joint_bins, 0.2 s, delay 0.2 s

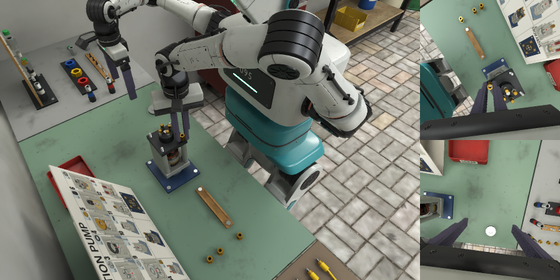R joints 118 75 -102 114 -77 101 -142, 378 -361 192, 0 0 -100, 4 -100 0, 128. L joints 140 -3 -119 101 142 -60 147, 330 -52 184, 0 0 -100, 95 -32 0, 14. Torso joints 341. Base. Camera 574 458 815, -36 -54 -76, -82 57 -1

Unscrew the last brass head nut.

128 128 128 128 128 128 128 255 124 130 132 128 122 125 113 58 128 128 128 128
